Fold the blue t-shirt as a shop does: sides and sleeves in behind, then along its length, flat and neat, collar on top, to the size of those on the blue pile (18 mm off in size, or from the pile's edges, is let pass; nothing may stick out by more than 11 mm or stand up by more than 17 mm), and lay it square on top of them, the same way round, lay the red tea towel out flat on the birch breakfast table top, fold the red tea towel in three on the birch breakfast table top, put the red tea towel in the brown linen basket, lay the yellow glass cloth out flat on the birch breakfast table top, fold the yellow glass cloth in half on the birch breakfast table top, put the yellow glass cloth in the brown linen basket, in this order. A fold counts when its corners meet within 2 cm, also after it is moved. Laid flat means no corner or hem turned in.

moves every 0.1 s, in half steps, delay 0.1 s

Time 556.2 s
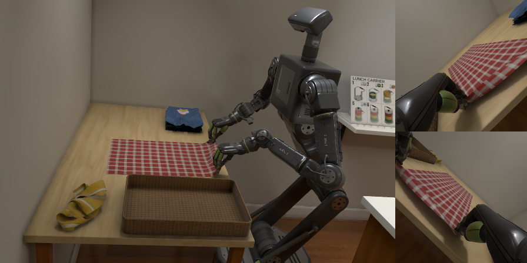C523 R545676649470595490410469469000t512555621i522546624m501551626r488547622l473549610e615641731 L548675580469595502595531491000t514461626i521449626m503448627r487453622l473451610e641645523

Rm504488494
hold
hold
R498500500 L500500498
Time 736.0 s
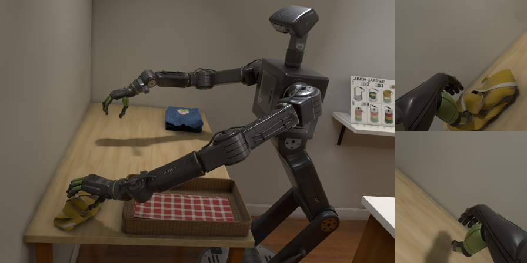C523 R427647620477597494406476474046t515517625i521577625m504578626r488578622l473580609e526609671 L434673489447583516579556476052t515488624i521421625m504421625r488419622l472421609e543609481

L510498499500500498500t500496500i500505500m500505500r500505500l500505500
L510498499t500496500i500505500m500505500r500505500l500505500
L510498501t500495500i500505500m500505500r500505500l500505500
L510500501500500498500t500495500i500505500m500505500r500506500l500505500
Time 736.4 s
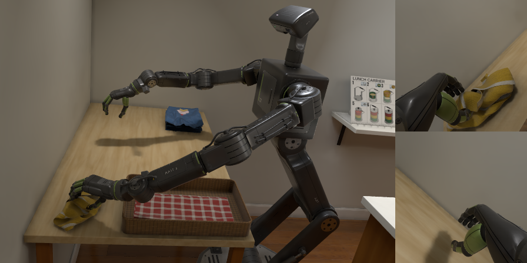C523 R427647620477597494406476474046t515517625i521577625m504578626r488578622l473580609e526609671 L435673488447584516580555476041t515483624i521427625m504427625r488425622l472427609e544609480

L508498499t500495500i500505500m500505500r500506500l500505500
L508498499t500495500i500505500m500505500r500506500l500505500
L510498501t500495500i500506500m500505500r500506500l500505500
L510498501500500498500t500495500i500506500m500505500r500506500l500505500
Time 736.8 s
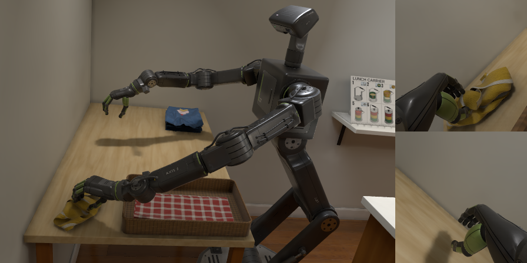C523 R427647620477597494406476474046t515517625i521577625m504578626r488578622l473580609e526609671 L436674488448584516580554475030t515478624i521433626m504433625r488432622l472433609e545608478

L510498499t500495500i500506500m500505500r500506500l500505500
L508500499500500498500t500495500i500506500m500505500r500506500l500505500
L508500499t500494500i500506500m500505500r500506500l500506500
L508498501498500498500t500494500i500506500m500505500r500506500l500506500
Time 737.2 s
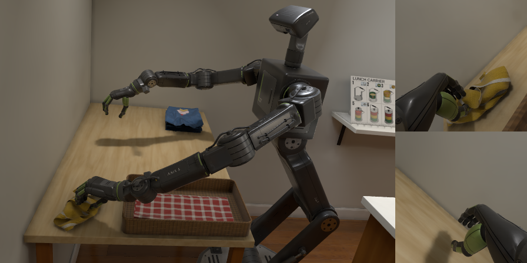C523 R427647620477597494406476474046t515517625i521577625m504578626r488578622l473580609e526609671 L438674488449585516581553475018t515472625i521440626m504439625r488440622l472439609e546608477

L510498499t500494500i500506500m500505500r500506500l500506500
L508498501t500494500i500506500m500505500r500506500l501506500
L508498501t500494500i500507499m500505500r500506499l501506500
L506498501500500498500t500494500i500506499m500506500r500506499l500505500
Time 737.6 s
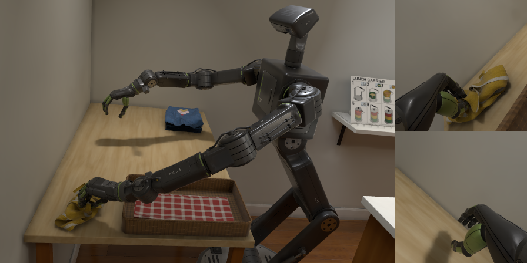C523 R427647620477597494406476474046t515517625i521577625m504578626r488578622l473580609e526609671 L439674487450585515582552475005t515466625i521447626m504445626r488447622l472446609e546607476

L506498499t500494500m500506500
Lt500492499m500506499
Lt500490497i499505498m500503498
Lt502478492i498512495m501506496
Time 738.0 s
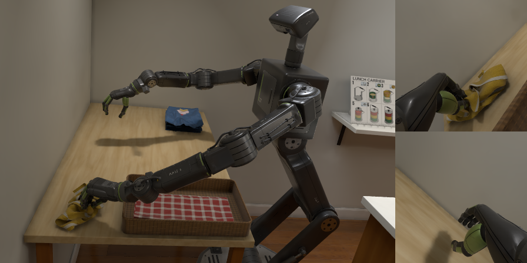C523 R427647620477597494406476474046t515517625i521577625m504578626r488578622l473580609e526609671 L439675487451586515582551475000t515464626i522449626m504449627r488452621l472451610e547607475

Lt503468485i497518492m501509494
Lt504465483i498520491m501510495
hold
hold
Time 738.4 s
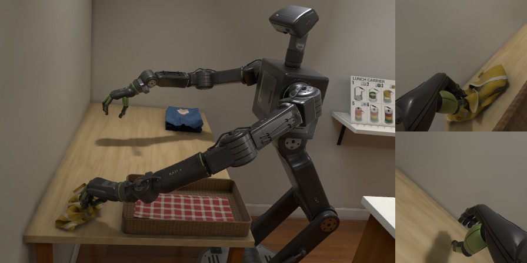C523 R427647620477597494406476474046t515517625i521577625m504578626r488578622l473580609e526609671 L439675487451586515582551475000t515460625i523449626m503450626r488453621l472451609e547607475

L502498502m502510495
hold
L502498502
hold
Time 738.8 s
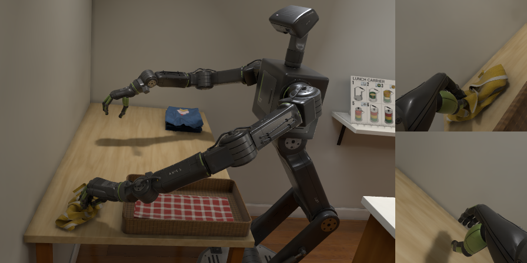C523 R427647620477597494406476474046t515517625i521577625m504578626r488578622l473580609e526609671 L439675487451586515582551475000t515460625i521449626m505450626r488453621l472451609e547607475

hold
hold
L504482501
L507468503500498502500
L509454505500496502500
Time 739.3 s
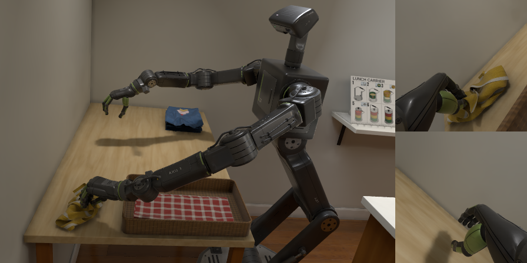C523 R427647620477597494406476474046t515517625i521577625m504578626r488578622l473580609e526609671 L439673487451586515582551475000t515460625i521449626m505450626r488453621l472451609e547606475

L511448508500496502500
L510442511502496502500
L510442513503496504500
L509442517501496504500
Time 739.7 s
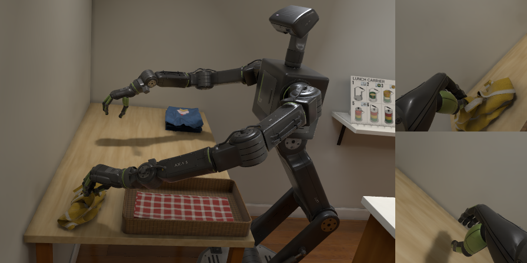C523 R427647620477597494406476474046t515517625i521577625m504578626r488578622l473580609e526609671 L441662489449585514582553478000t515460625i521449626m505450626r488453621l472451609e552602468

L511444519501496504500
L509444521501496506500
L511446521501494506500
L509452521
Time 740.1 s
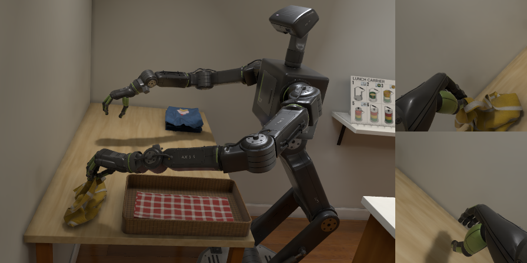C523 R427647620477597494406476474046t515517625i521577625m504578626r488578622l473580609e526609671 L442650492445583513581556481000t515460625i521449626m505450626r488453621l472451609e558603463

L507458519503496504500
L505468518503496506500
L506480511
L505488505
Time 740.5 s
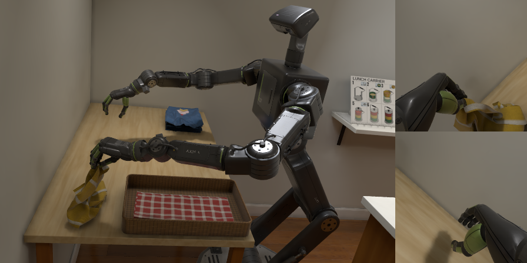C523 R427647620477597494406476474046t515517625i521577625m504578626r488578622l473580609e526609671 L443643495443581512580558484000t515460625i521449626m505450626r488453621l472451609e562607462

hold
L502498502
hold
hold
hold
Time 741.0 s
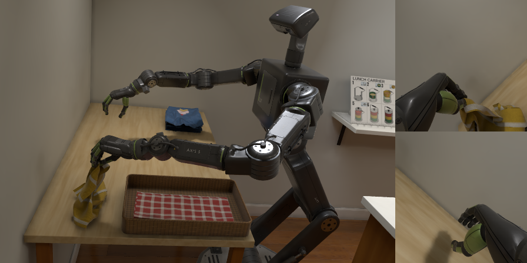C523 R427647620477597494406476474046t515517625i521577625m504578626r488578622l473580609e526609671 L443642496443581512579559485000t515460625i521449626m505450626r488453621l472451609e562607462

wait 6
L503478508498498502500
L502458514499498504500
L500436524501498506500
L498420531501496508500
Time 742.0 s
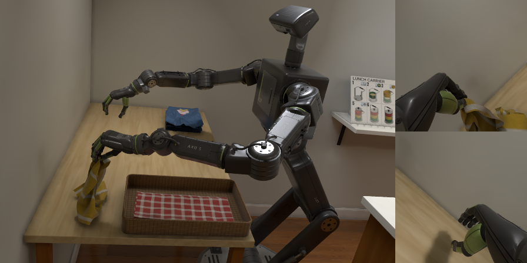C523 R427647620477597494406476474046t515517625i521577625m504578626r488578622l473580609e526609671 L443636498441580511579560485000t515460625i521449626m505450626r488453621l472451609e562607462

L499414535501496508500
L499416536501498508500
L498416539501498508500
L498418539501496510500
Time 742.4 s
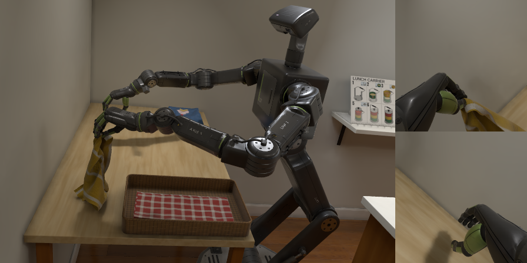C523 R427647620477597494406476474046t515517625i521577625m504578626r488578622l473580609e526609671 L442618505436576510575565487000t515460625i521449626m505450626r488453621l472451609e560605462

L500418540501496510500
L500420542501498510500
L498420545501498510500e470482519
L499422547501500510500e467478521
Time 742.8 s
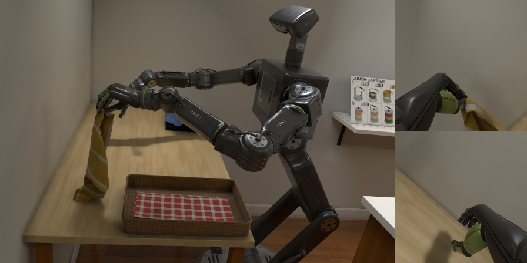C523 R427647620477597494406476474046t515517625i521577625m504578626r488578622l473580609e526609671 L441601514431572510571570490000t515460625i521449626m505450626r488453621l472451609e555603465

L499424551501500510500e465482525
L500426553501500510500e466488529
L502428554502500512500e464484532
L502428554502500512500
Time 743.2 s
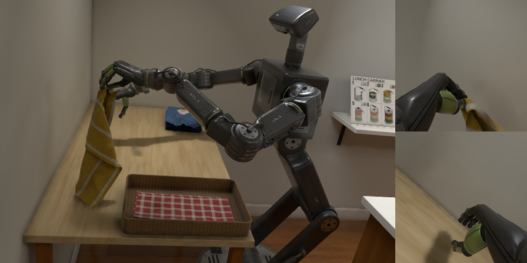C523 R427647620477597494406476474046t515517625i521577625m504578626r488578622l473580609e526609671 L440585525426566510566575491000t515460625i521449626m505450626r488453621l472451609e549599470

L502430554502500512500
L502428554502500512500
L504428554502500512500
L506428554502500512500
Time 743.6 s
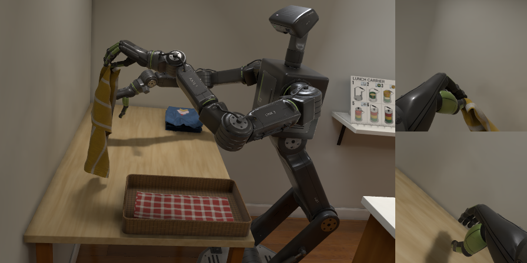C523 R427647620477597494406476474046t515517625i521577625m504578626r488578622l473580609e526609671 L440570537421560511559580492000t515460625i521449626m505450626r488453621l472451609e541595477

L508426553501500510500e469466539
L508426551501500510500
L510428551502500512500
L511430549502500512500
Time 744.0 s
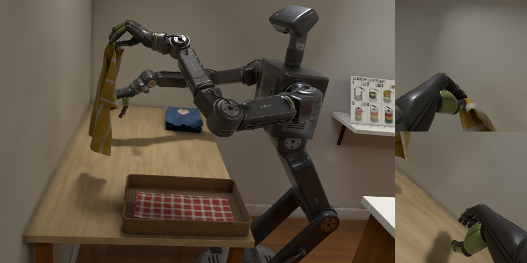C523 R427647620477597494406476474046t515517625i521577625m504578626r488578622l473580609e526609671 L441556547417554512554584492000t515460625i521449626m505450626r488453621l472451609e535589485

L513434545501500510500
L511444537501500508500
L510460527501500506500
L509472517501500504500
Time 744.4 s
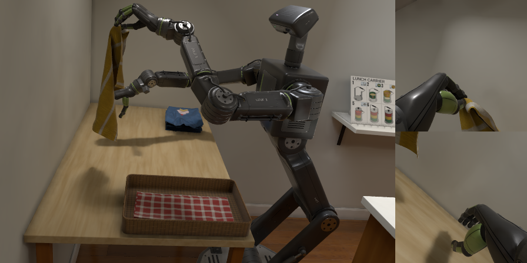C523 R427647620477597494406476474046t515517625i521577625m504578626r488578622l473580609e526609671 L443542558413548512547588493000t515460625i521449626m505450626r488453621l472451609e530583494

L507484507
L504492499
hold
hold
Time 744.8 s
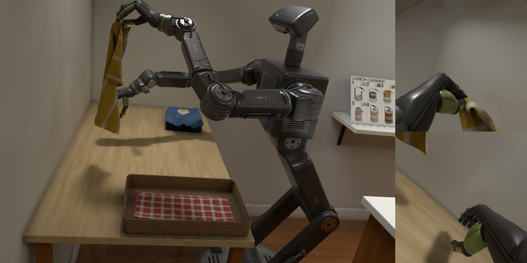C523 R427647620477597494406476474046t515517625i521577625m504578626r488578622l473580609e526609671 L443539559413547512547588493000t515460625i521449626m505450626r488453621l472451609e530581496

hold
hold
L504498497e503496493
L505500495
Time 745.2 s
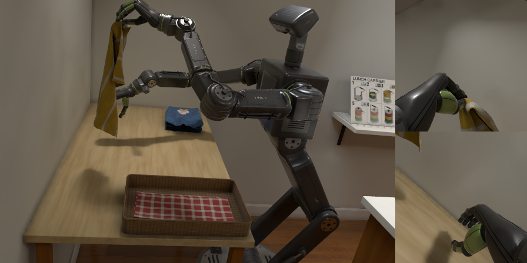C523 R427647620477597494406476474046t515517625i521577625m504578626r488578622l473580609e526609671 L443539559413547512546588493000t515460625i521449626m505450626r488453621l472451609e530581496

hold
hold
hold
hold
